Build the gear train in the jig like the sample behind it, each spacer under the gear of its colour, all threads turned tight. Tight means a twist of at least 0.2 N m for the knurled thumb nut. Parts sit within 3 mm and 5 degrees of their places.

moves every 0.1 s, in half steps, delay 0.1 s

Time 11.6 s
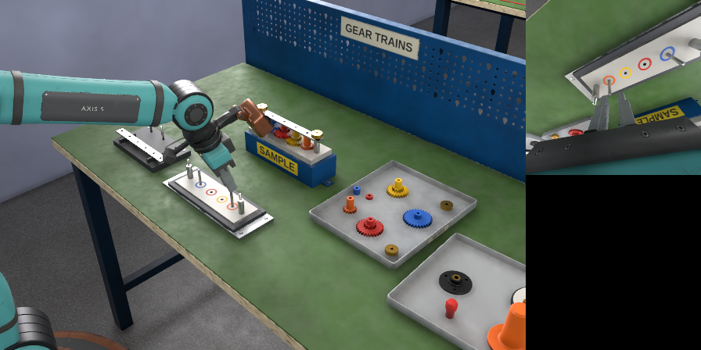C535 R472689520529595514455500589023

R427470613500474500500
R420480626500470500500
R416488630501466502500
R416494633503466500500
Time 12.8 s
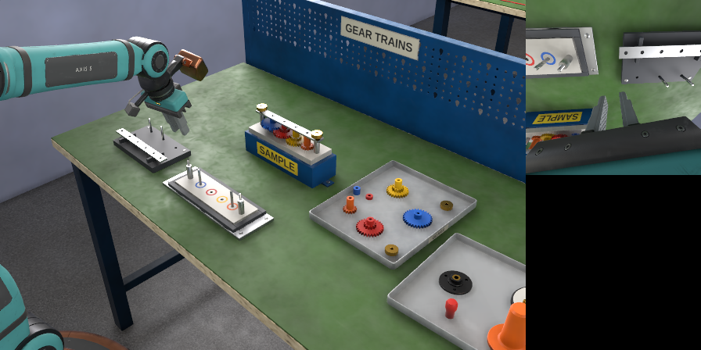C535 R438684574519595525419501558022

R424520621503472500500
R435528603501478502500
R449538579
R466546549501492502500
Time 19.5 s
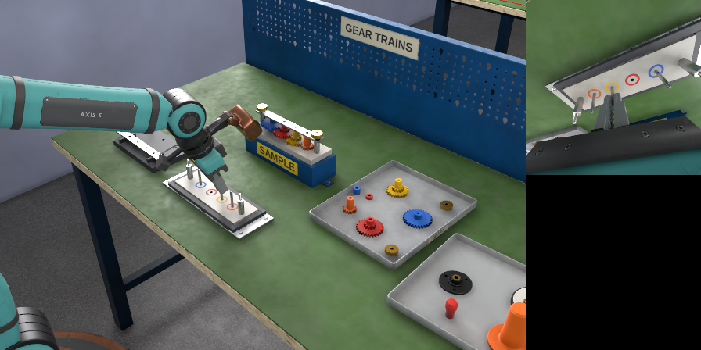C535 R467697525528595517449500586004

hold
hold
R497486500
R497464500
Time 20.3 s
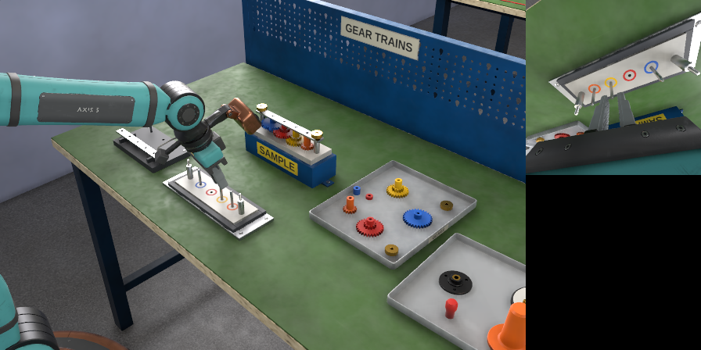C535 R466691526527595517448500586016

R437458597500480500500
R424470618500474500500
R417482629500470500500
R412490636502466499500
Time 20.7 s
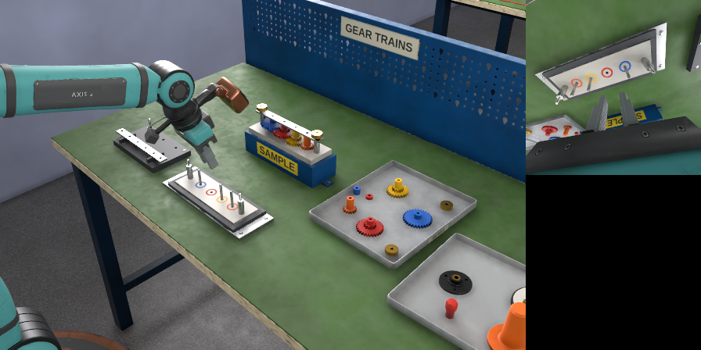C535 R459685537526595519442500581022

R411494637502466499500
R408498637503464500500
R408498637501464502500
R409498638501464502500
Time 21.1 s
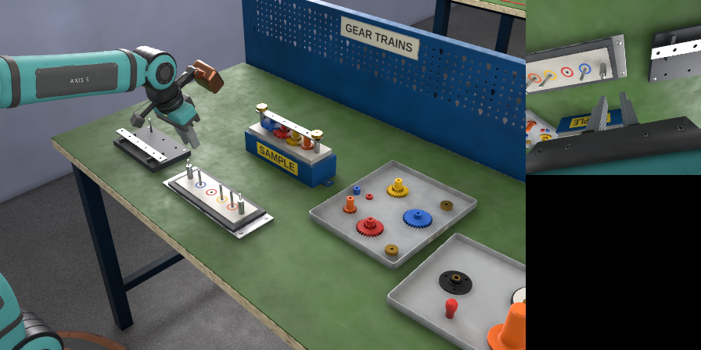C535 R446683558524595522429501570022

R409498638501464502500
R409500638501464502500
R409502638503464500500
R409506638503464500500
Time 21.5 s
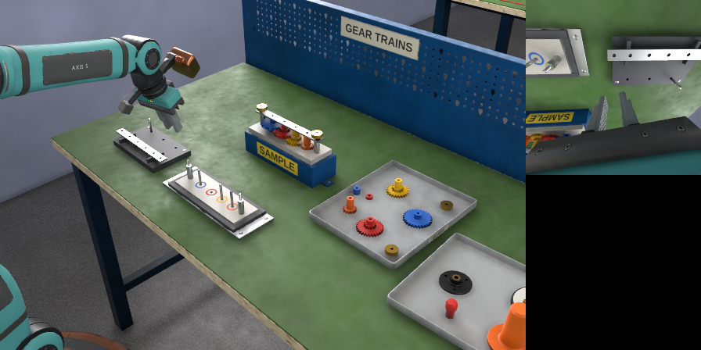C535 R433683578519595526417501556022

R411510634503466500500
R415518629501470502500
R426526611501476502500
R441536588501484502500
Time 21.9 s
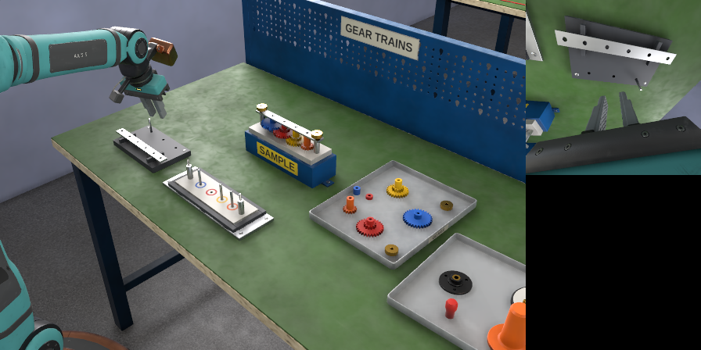C535 R420685598514594529409501541022

R459546560501490502500
R477556535
R490558516
R495550504
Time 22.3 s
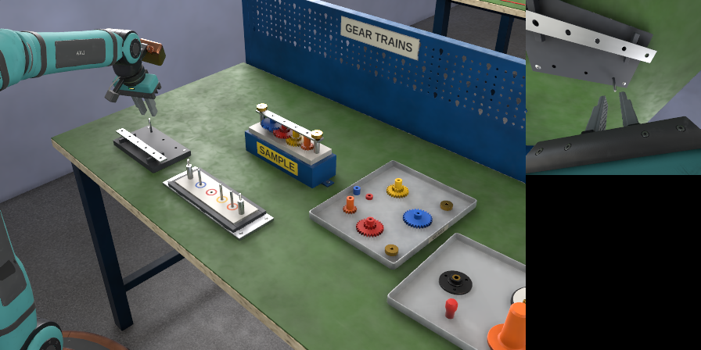C535 R412691610512595530406501534022

R499538498
R499524498
hold
R500504500
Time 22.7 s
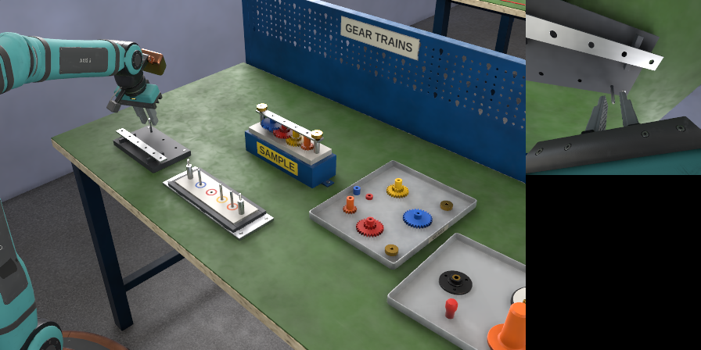C535 R412698610511594531406500534022

hold
R500500497
hold
hold
hold
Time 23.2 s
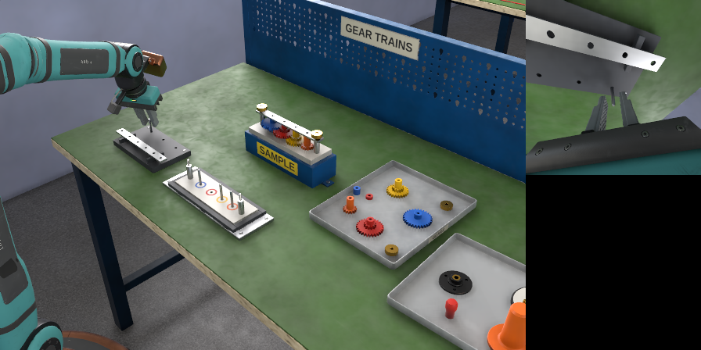C535 R412699610511594531406500534022

R499498498500500500478
hold
hold
hold
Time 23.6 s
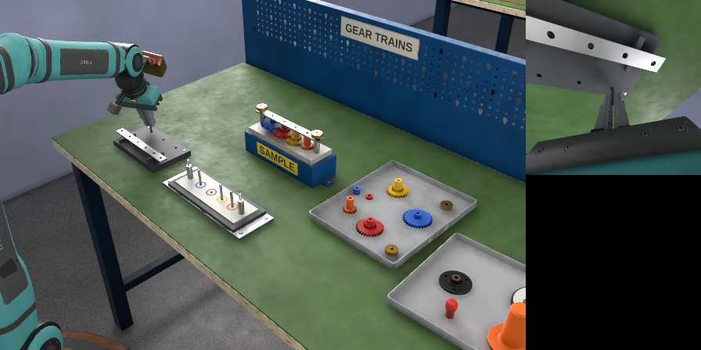C535 R412699610511595531406500534005

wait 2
R499480498
R500460497
R502430493500502500500
R508408485500504500500
R518400469500508500500
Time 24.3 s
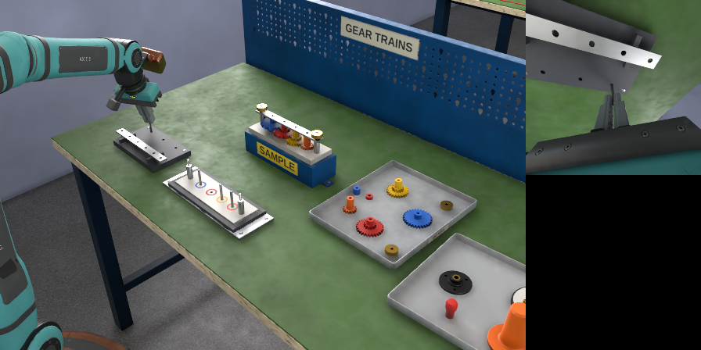C535 R412695610511595531406500534005

R531404450500512500500
R545418423500518500500
R560434400500524500500
R570454381500528500500
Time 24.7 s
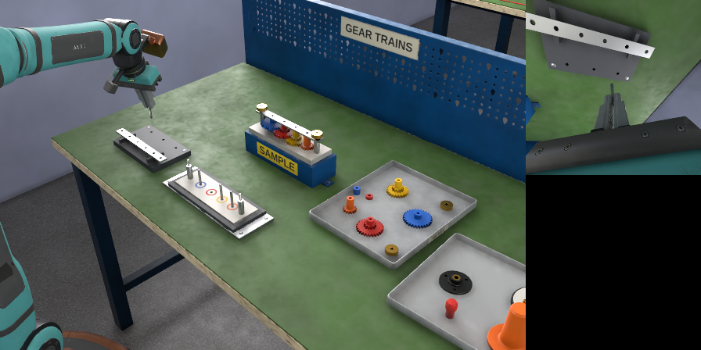C535 R416681605512595530408500539005

R578470372502530499500
R582484367499530498500
R580492365499532498500
R582496364499532498500
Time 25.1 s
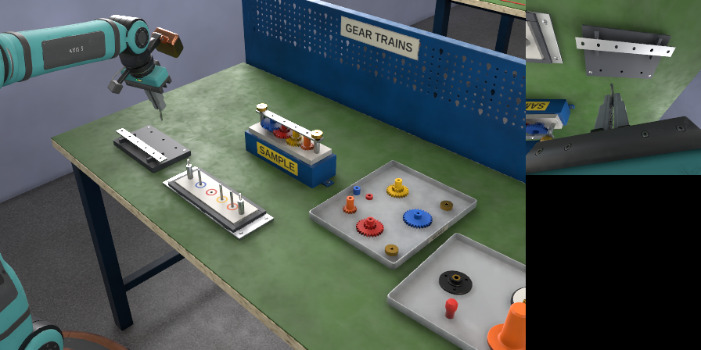C535 R427675587516594529414499552005

R581498362499532498500
R581500362499530498500
R581502362499530498500
R582506364499530498500
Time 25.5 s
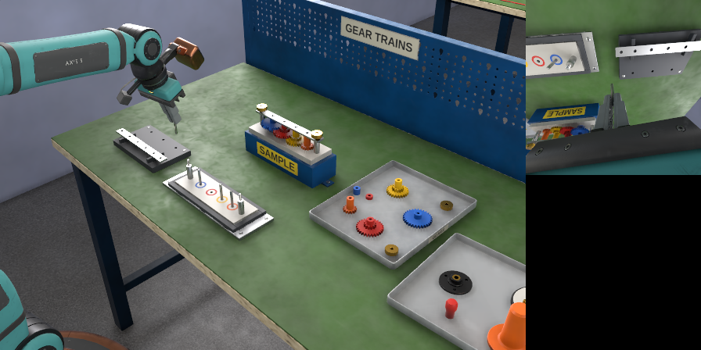C535 R439675567521594526424499565005

R582512364499530498500
R579522367497528500500
R574530376497526500500
R559542396499520498500
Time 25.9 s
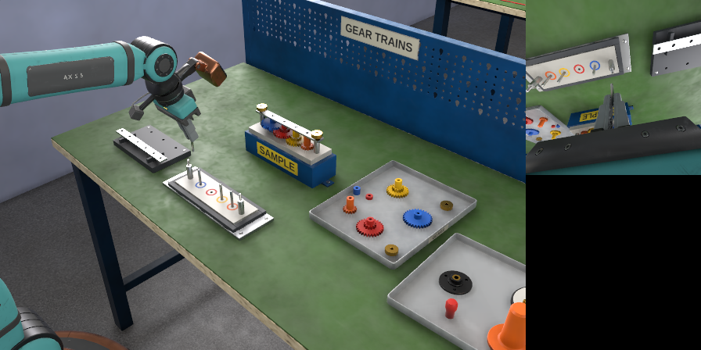C535 R451676547524594522434499576005

R544552422499514498500
R527562451
R514568473
R505560488
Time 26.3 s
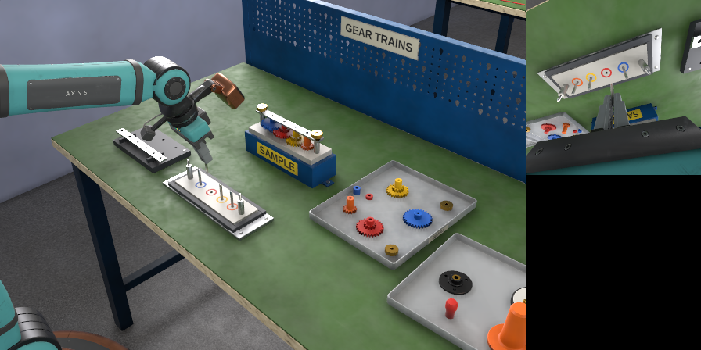C535 R459683534526594520442499581005

R501548494
R499530498
R499518498
hold
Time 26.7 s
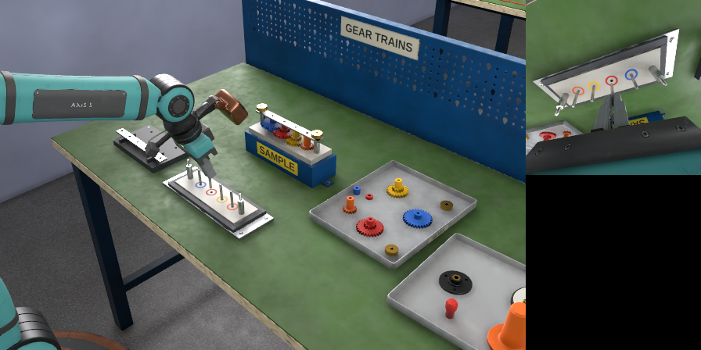C535 R460692533526595519442500581005

hold
hold
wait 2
R499500498
R499504498
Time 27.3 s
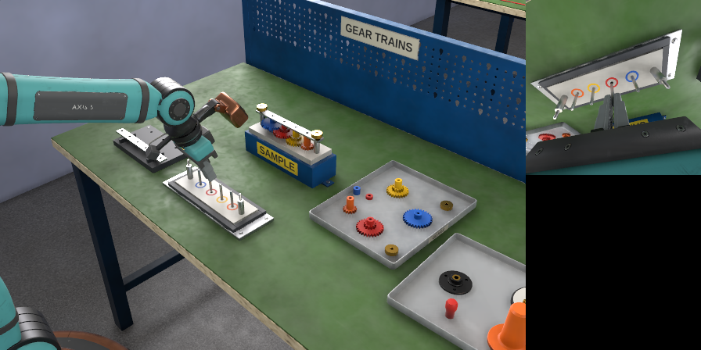C535 R460693533526595519442500581005

R499506498
R499510498
R499510498
R499510498
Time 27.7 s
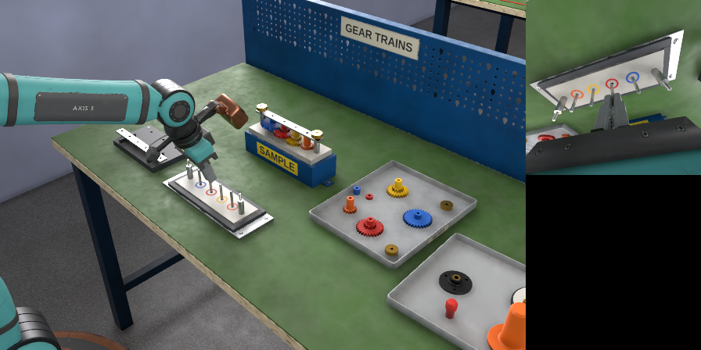C535 R460694533526595519442500581005

R499510498
R499512498
R499512498
hold
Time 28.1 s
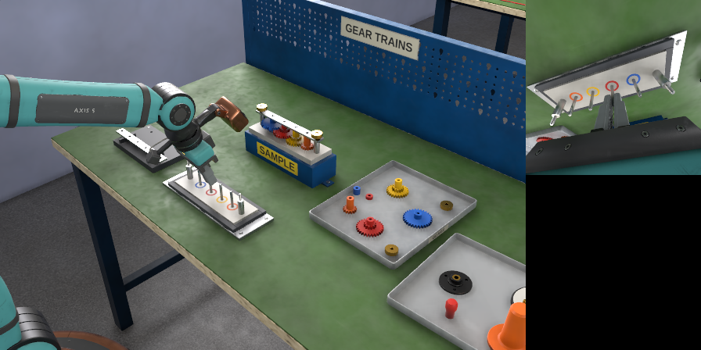C535 R460696533526595519442500581005

R499504498
hold
hold
R499500498500500500511
hold
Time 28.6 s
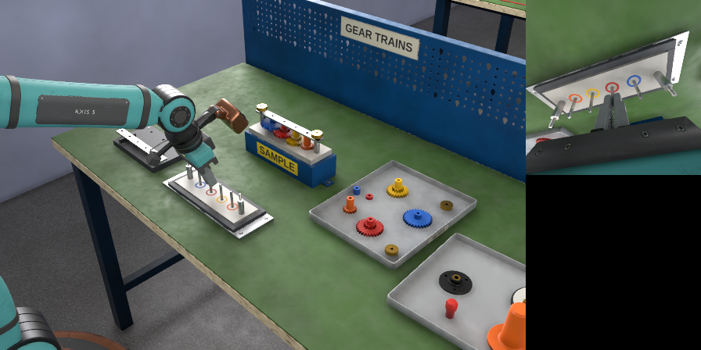C535 R460697533527594519442500581005

hold
hold
R499486498
R499464498
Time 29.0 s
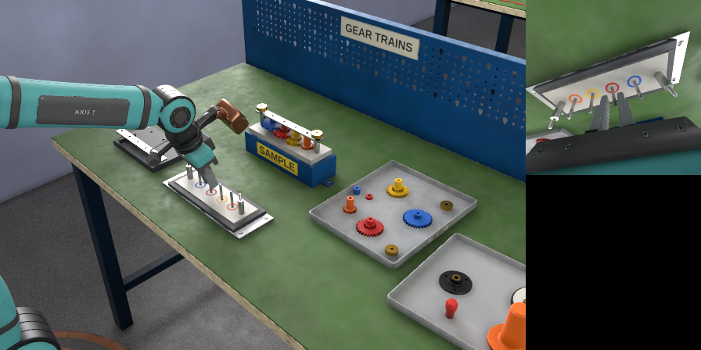C535 R460697533526595519442500581016

R507444499
R519434497500502500500
R549438496500506500513
R586446494500514500500
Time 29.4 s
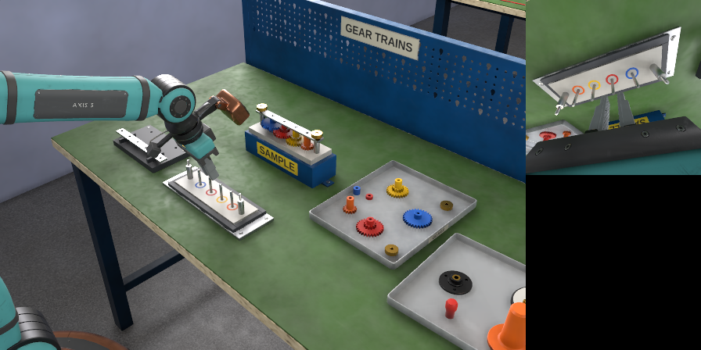C535 R461690533527594519442500582016

R620460491502522499500
R644472489500528497500
R656484487500532497500
R660490486500534497500
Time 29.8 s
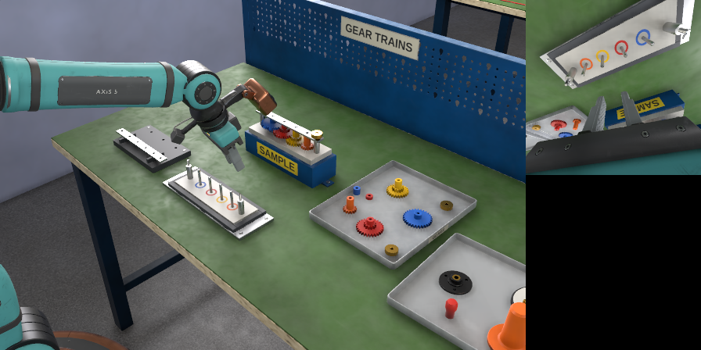C535 R478684532529594517451499587029

R663496486500536497500
R665496485500536497500
R665498485499536496500
R665498485499536496500
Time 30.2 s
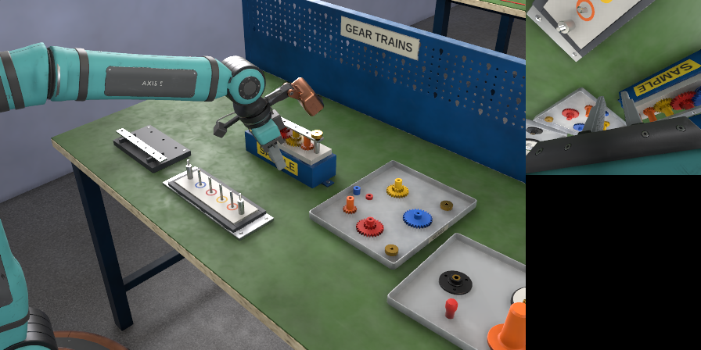C535 R503684530532594511468499595029

R663500486501536494500
R663502486501536494500
R660508486501536494500
R657516486499534496500
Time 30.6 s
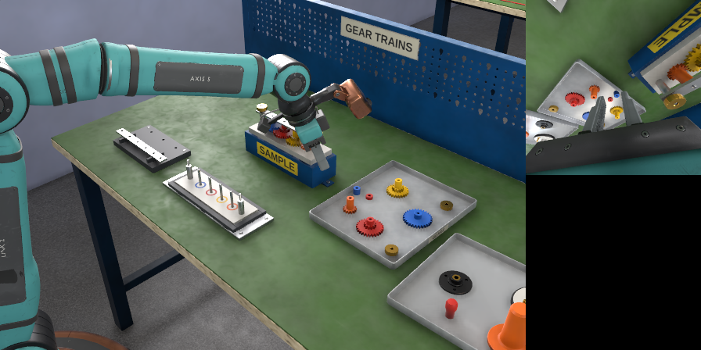C535 R527684528535594505486500599029

R639526488500528497500
R613538492500520497500
R579542492
R546540496
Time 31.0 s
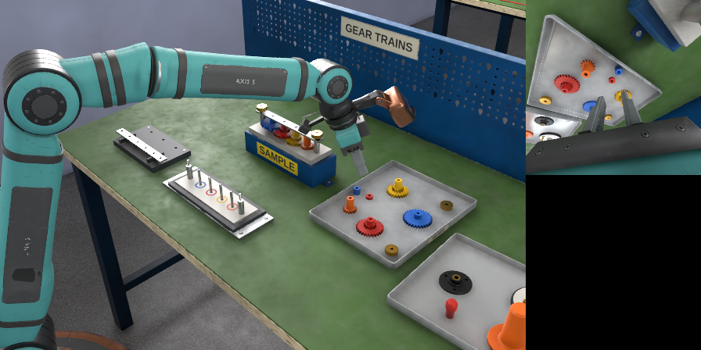C535 R548688526536593500500500600029

R522532498499502498500
R507522499
hold
hold
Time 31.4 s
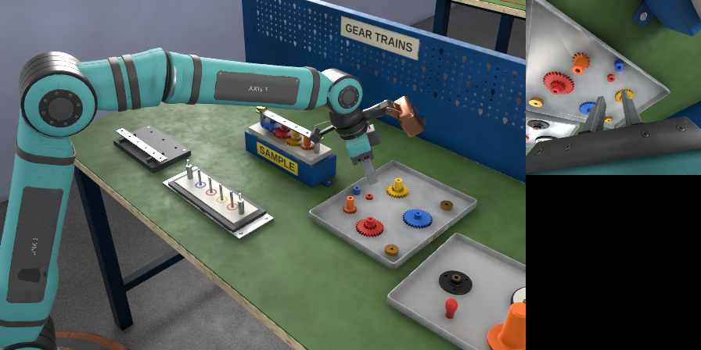C535 R552694526536593499502500600029

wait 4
R496496498
R494496499
hold
hold
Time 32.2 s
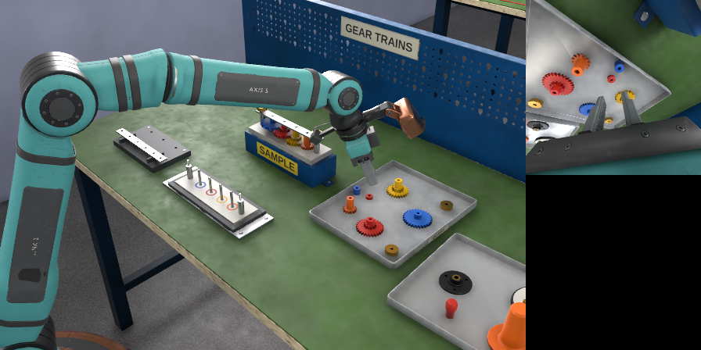C535 R552694526536593499502500600029

hold
hold
R497518500
R497538500
R497556500
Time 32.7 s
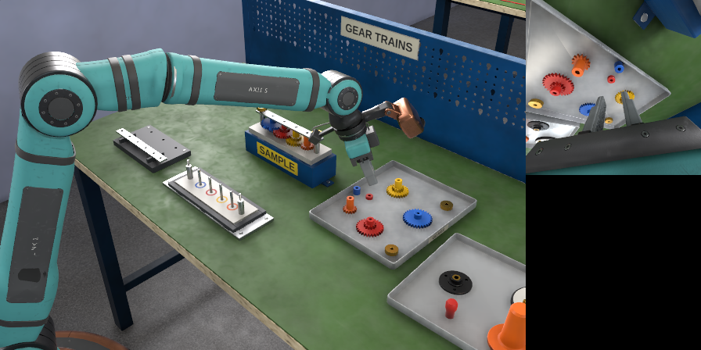C535 R552694526536593499502500600029

R499560498
R497552500
R497540500
R497526500
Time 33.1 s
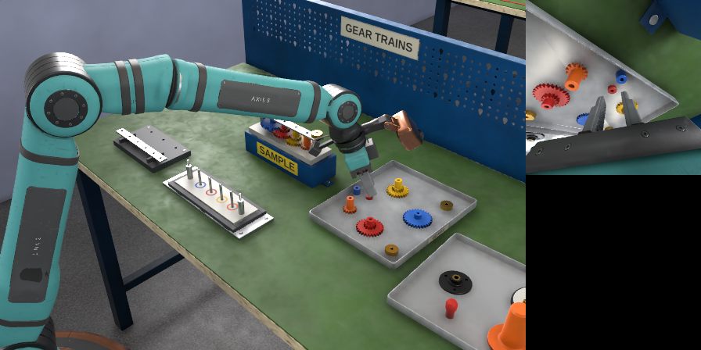C535 R552703526536593499502500600029

hold
hold
hold
hold
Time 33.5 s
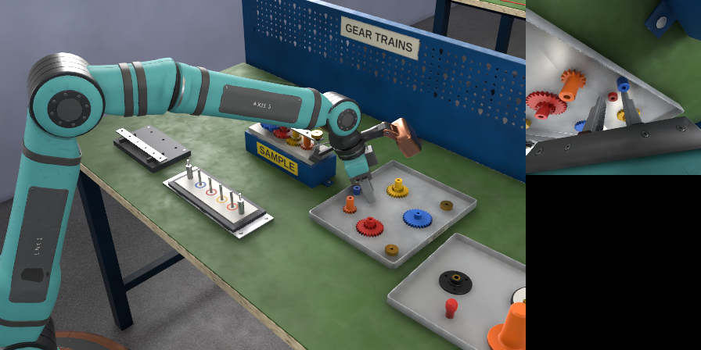C535 R552707526536593499502500600029

R496496498500500500471
hold
hold
R499496498
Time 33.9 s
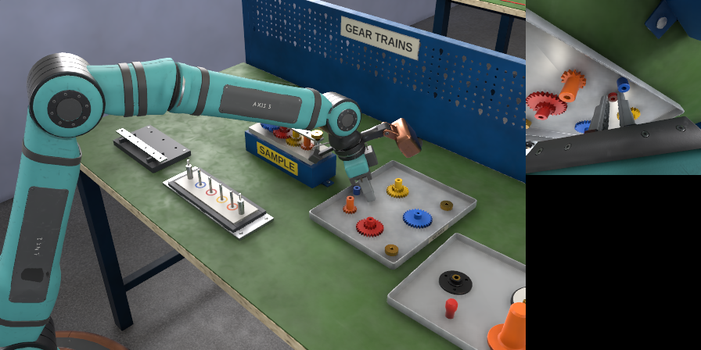C535 R552707526536593499502500600016

hold
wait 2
R497474500
R494450499
R487418500502498499500
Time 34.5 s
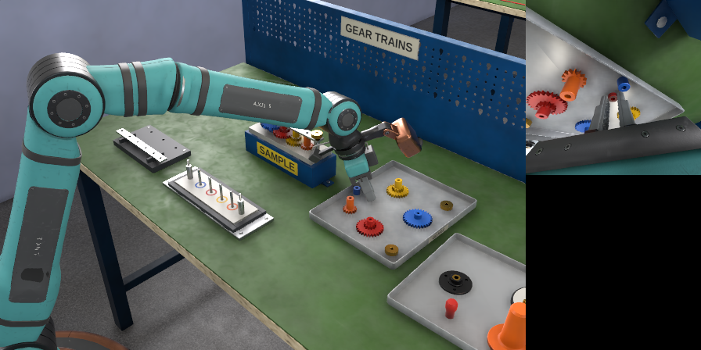C535 R552706526536593499502500600016

R473398502502494499500
R450396503500488500500
R426404505500482500500
R397424508500476500500
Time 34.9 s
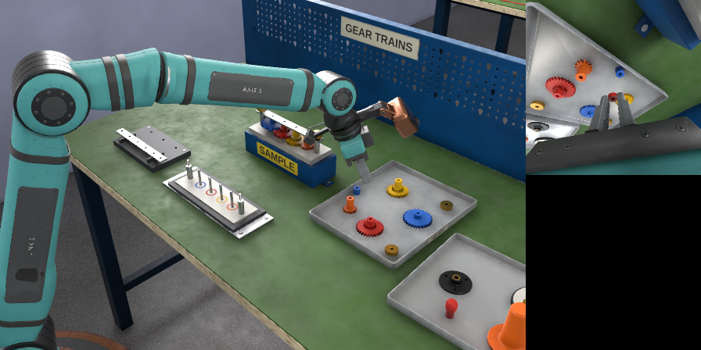C535 R548692526536593501498500600016

R374442509500472500500
R357462510500470500500
R351478509500468500500
R347488510501468502500
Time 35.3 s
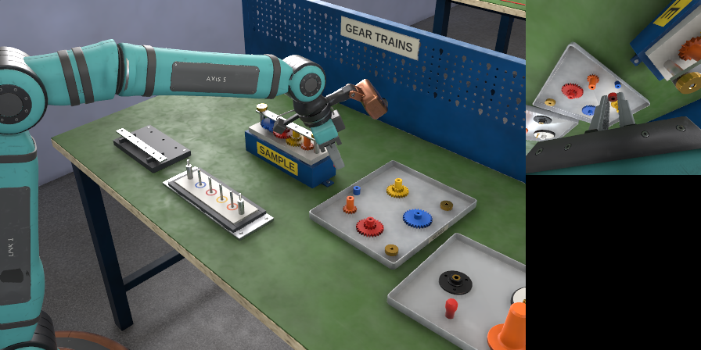C535 R530684528537593505484500599016

R344494510501468502500
R344496510501468502500
R344498510500468500500
R344498510500468500500
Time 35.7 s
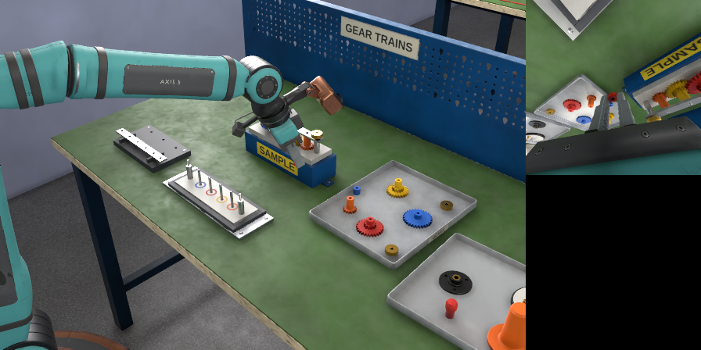C535 R508683529535593512468500595016

R344500510500468500500
R344500510500468503500
R344502510500470503500
R351506509500472503500
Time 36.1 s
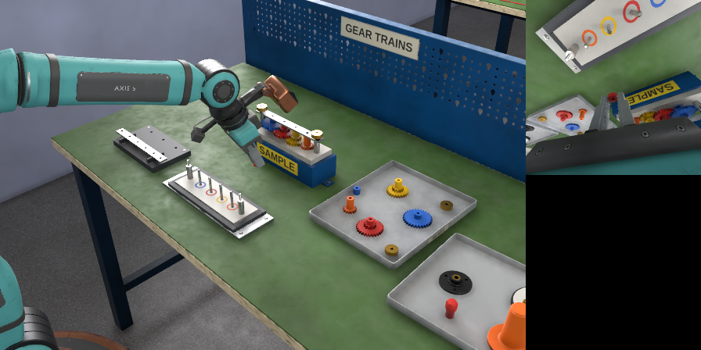C535 R485683531533593517453501588016

R360512507501478502500
R385518505501484502500
R410522505501490502500
R443526503
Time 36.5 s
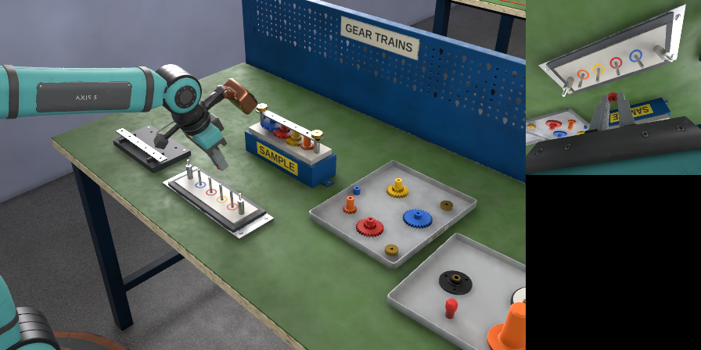C535 R465685532530593521443500582016

R467526501
R486520499
R494512499
hold
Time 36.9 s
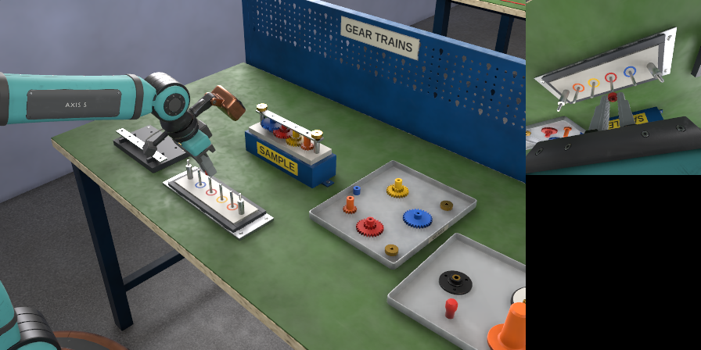C535 R460689533529593521442500581016

R499502498
R499500498
hold
hold
hold
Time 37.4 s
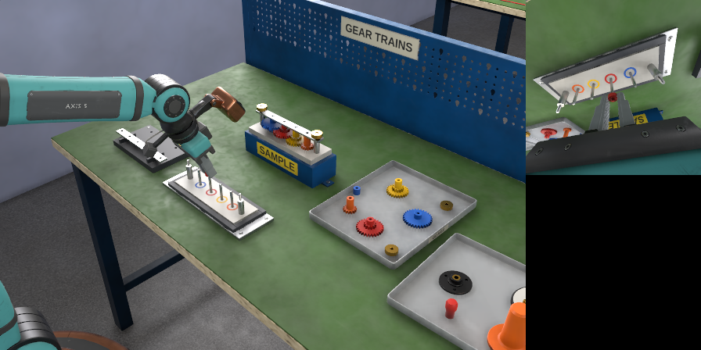C535 R460690533529593521442500581016

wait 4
R499500498
R500502497
R500504497
R499508498
R499512498
R499514498
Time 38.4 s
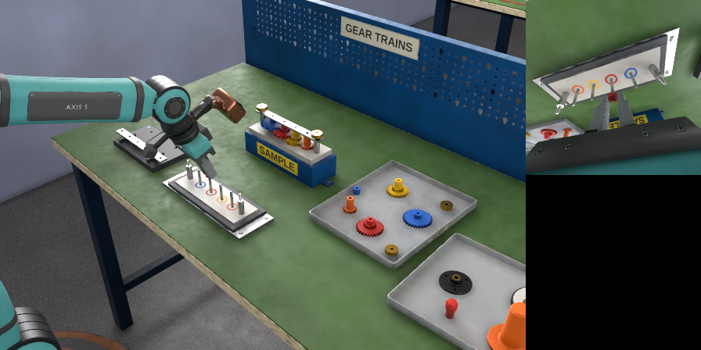C535 R460691533529593521442500581016

R499514498
R499514498
R499514498
R499514498
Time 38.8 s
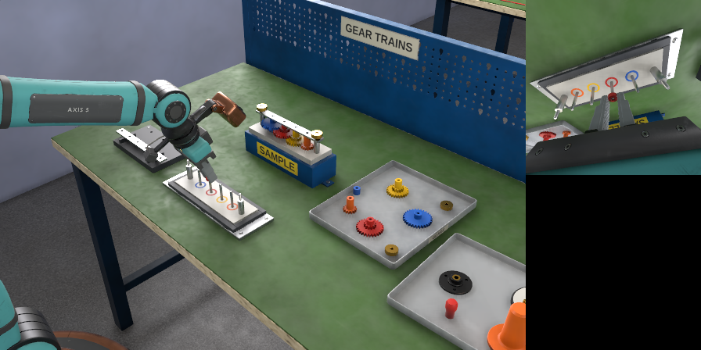C535 R460693533529593521442500581016

R499514498
R499514498
R499514498
R499514498
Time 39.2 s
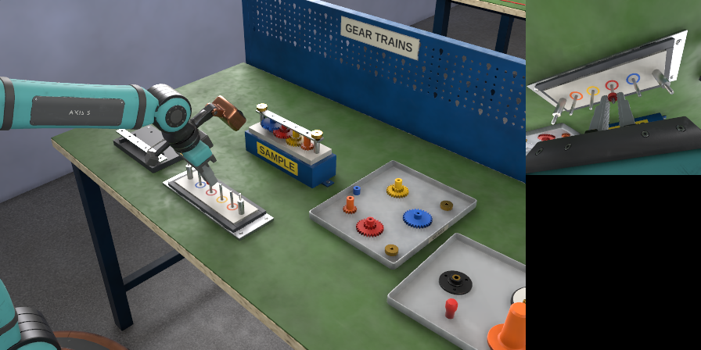C535 R460696533529593521442500581016

R499514498
R499514498
R499514498
R499514498
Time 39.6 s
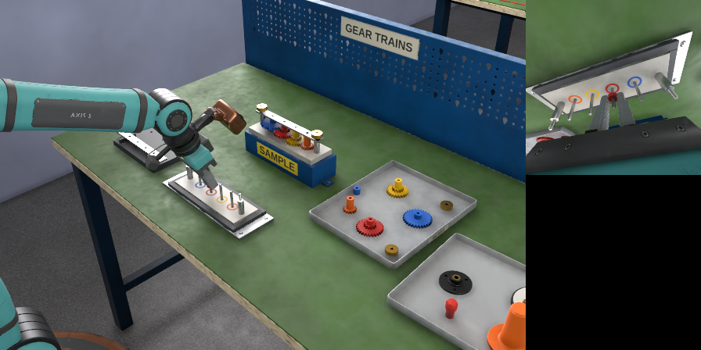C535 R460698532529593521442500581016

R497514500
R497514500
R500514500
R499514498
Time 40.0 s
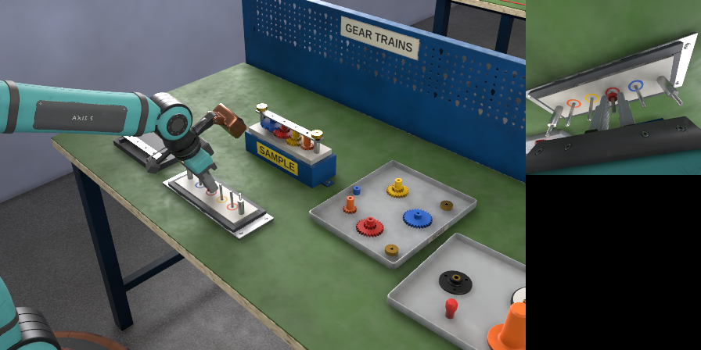C535 R460701533529593521442500581016

R499510498
R499506498
hold
hold
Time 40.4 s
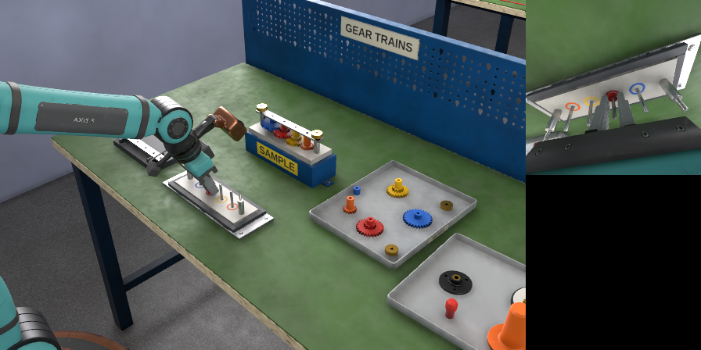C535 R460702533530593521442500581016

R499500498500500500510
hold
hold
hold
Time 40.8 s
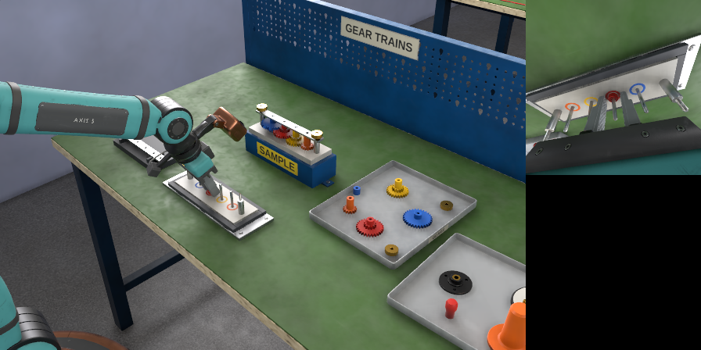C535 R460702533529593521442500581026

R499494498
R499472498
R499446498
R499426498
R504418499
R523424494500502500500
